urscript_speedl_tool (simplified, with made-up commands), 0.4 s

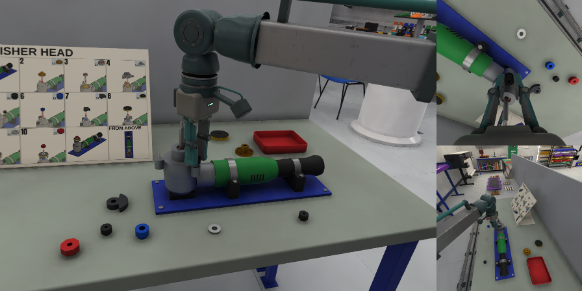R -25 280 528, 0 100 0, -57 0 -82, 18. Base. Camera 403, 3 44 90, 100 -7 0

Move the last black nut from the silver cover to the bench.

speedl(in_tool([0.022, -0.006, -0.100, 0.00, 0.00, 0.29]), a=5)
rq_move(217)
set_base([0.000, 0.000, 0.000])
